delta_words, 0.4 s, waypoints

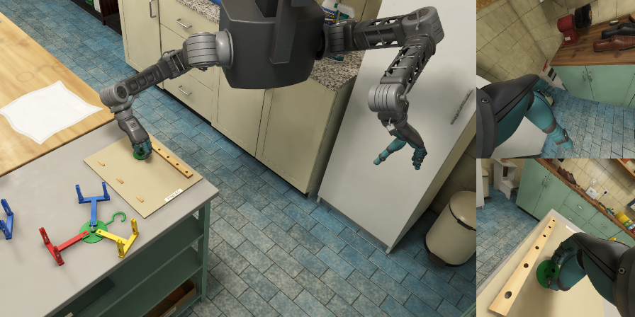R -262 1117 1100, 0 100 2, 70 1 -71, 37, tips 15 21 124, 24 73 126, 6 74 125, -10 40 66. L 512 833 825, -7 99 -7, -100 -7 -2, 96, tips 15 12 123, 21 -106 124, 4 -106 125, -13 -107 122. Base. Camera 1149, 6 72 70, 100 -8 0

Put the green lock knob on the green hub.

R down 5 tipaway 0 close 12t500504500i500491500m500493500r500500500 L right 0 B500500500
